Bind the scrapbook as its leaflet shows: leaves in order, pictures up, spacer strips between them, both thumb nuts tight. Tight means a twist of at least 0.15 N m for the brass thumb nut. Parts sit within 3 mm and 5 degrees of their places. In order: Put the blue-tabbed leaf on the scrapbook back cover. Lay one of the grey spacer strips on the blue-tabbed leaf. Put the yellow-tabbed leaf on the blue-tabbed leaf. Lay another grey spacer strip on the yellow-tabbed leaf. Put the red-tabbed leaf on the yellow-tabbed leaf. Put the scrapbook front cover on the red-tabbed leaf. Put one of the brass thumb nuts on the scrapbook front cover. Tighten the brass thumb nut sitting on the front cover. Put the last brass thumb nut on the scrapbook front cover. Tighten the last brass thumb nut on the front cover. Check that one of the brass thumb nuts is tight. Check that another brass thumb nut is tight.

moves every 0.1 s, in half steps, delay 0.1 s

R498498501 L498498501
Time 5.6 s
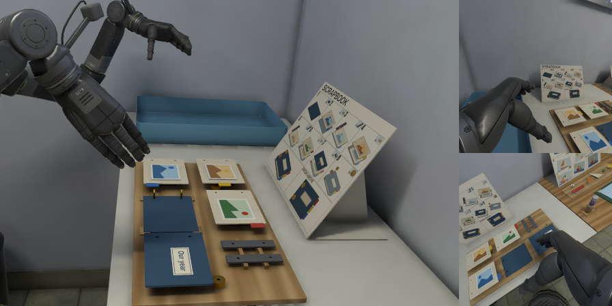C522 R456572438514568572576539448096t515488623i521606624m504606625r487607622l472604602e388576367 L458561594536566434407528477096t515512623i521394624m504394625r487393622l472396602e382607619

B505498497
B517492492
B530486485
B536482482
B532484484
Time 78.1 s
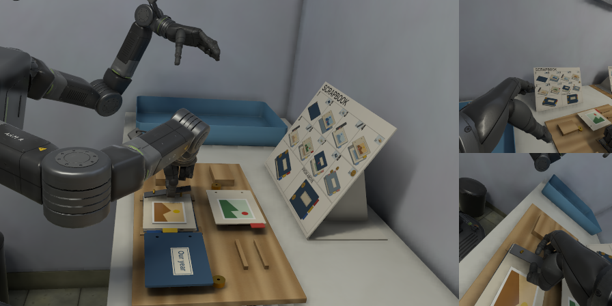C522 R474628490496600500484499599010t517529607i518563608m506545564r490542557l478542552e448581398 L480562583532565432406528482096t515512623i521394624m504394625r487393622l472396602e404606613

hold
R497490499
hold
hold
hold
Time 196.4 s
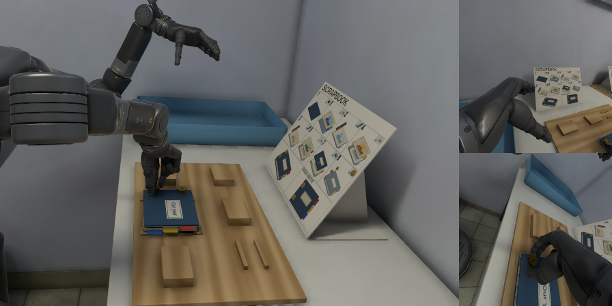C522 R465622489500600500509500600032t515524624i523570625m506571625r490540566l479539559e442556393 L480562583532566432406528482096t515512623i521394624m504394625r487393622l472396602e404606612

R499496496502418499500e532596519
R499502496500402500500
R499498498502390499500
R500496500501384497500e545520586
R500498500499382498500
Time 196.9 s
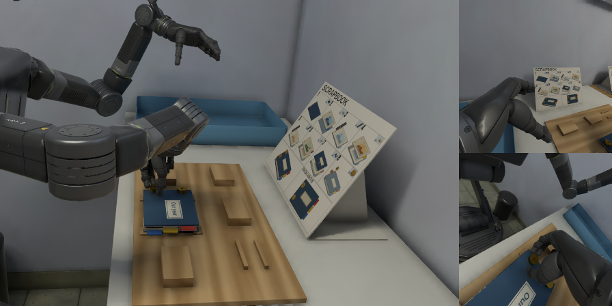C522 R465622488500600501430499571032t515524624i523570625m506571625r490540566l479539559e452572404 L480562583532566432406528482096t515512623i521394624m504394625r487393622l472396602e404606613

R500498500499386498500t500502501i500497500m500498501e538502603
R499500498500404500500t500507501i500495500m500493501
R499498498499430498500t500504500i500495500m500490500
R499498498499462498500t500506500i500495500m500494500
Rt500505500i500495500m500499500
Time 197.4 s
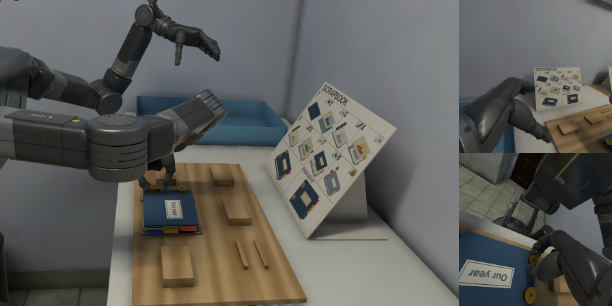C522 R465622489499600501400499506021t515528625i523564625m507564626r490540566l479539559e458573422 L480562583532565432406528482096t515512623i521394624m504394625r487393622l472396602e404606613

Rt500505499i500499500m500498499r500500499
Rt500505498i500499499m500496498r500500497l500501498
Rt501506498m500495498l501500497
R499500496497512499500t501508498i499497499m499494498r500500497l501501497
R499500496497534499500t501507498r500500497l501501497e493494475
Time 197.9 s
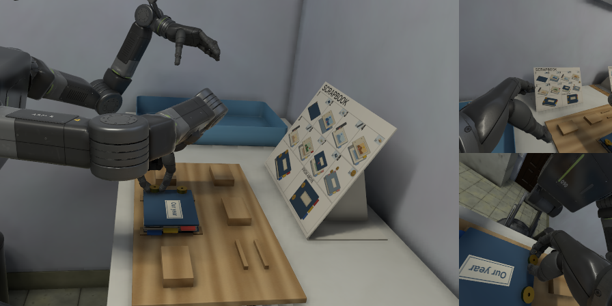C522 R466622489500600500400500508018t515531624i524563625m506564626r490540563l479539557e458573422 L480562583532565432406528482096t515512623i521394624m504394625r487393622l472396602e404606613

R499500496500564500500t501508498i499496499m500493498r500500497
R497500497500594500500t501509498r500500497l500500498e477496423
R497500497500612500500t501510497i500495499m500492497r500501497l500500498
R497498497500616500500t502512497l500500498e458486404
R497498499502614499500r500501497l500501498
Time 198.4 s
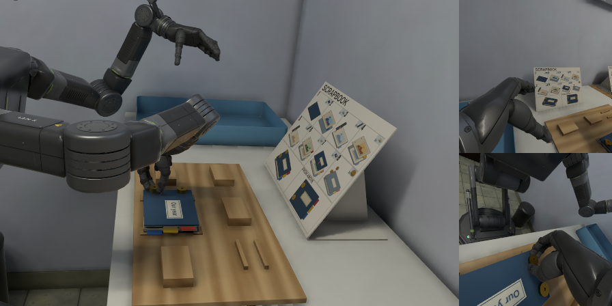C522 R465622488500600499437501578017t514531624i524562625m506564626r490541559l479540553e451571403 L480562583532565432406528482096t515512623i521394624m504394625r487393622l472396602e404606613

R497498499502606499500l500501498e456466429
R497498499502600499500r500501498
R497498499500586500500t501510497l500501499e472452469
R498500501500578500500t501511497i499495498r500501499
R498498501500572500500r499501499
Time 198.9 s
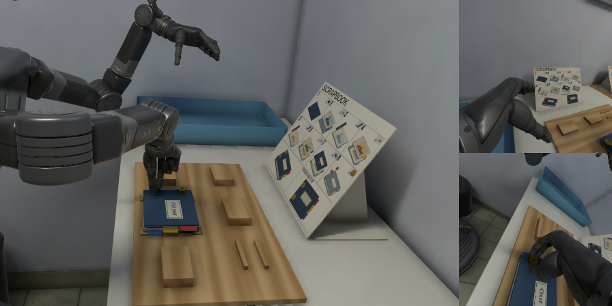C522 R465623489500600499515501599017t515531624i524562625m506563625r490542556l478542551e443561391 L480562583532566432406528482096t515512623i521394624m504394625r487393622l472396602e405607613

R497498499500572500500
R496500499500572500500t501508498i499497499m500495498e503496508
R498498501502574499500m500494498
R498498501502582499500t502510497i499496499
R498500501500592500500t502511497m500493497
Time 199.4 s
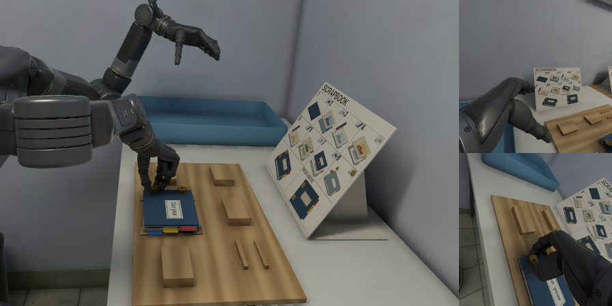C522 R465622489500600499573500569017t515531624i524563625m506563626r489543556l478542551e444558394 L480562583532566432406528482096t515512623i521394624m504394625r487393622l472396602e404606612

R501500502501602502500t502512497i499495499m500492497e541484581
R501498502501612502500
R501498502498616501500e543482618
R501500502498620501500t502513496
R500500500498618501500e523484619
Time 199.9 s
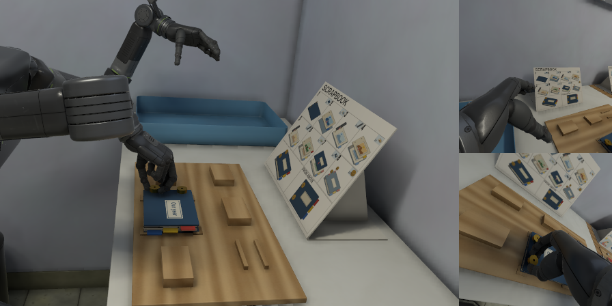C522 R466622489500600501598501478017t514530624i524561625m506563625r489543556l478542551e454555419 L480562583532566432406528482096t515512623i521394624m504394625r487393622l472396602e404606612

R500500500498618501500e504452615
R499500498498620501500e486430611
R499498498498620501500e488458587
R499498498499610503500e494486561
R499500498499588503500e488480551
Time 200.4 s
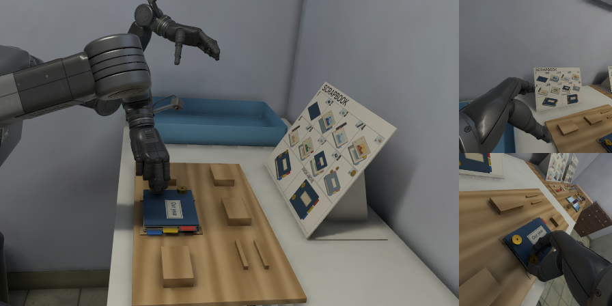C522 R466622489500600500533500406017t514531624i524562625m506563625r489543556l478542551e454545442 L480562584532565432406528482096t515512623i521394624m504394625r487393622l472396602e404606612

R499500498501554502500t502508498i499498499m500496498e468442554
R498498501501502502500t500501500i500499500m500499500e469444532
R498498501503454501500t500499500i500501500m500501500e480462503
R497500499501414502500t500498500i500501500m500501500e498490469
R497500499501392502500t500498500i500502500m500502500e507506442
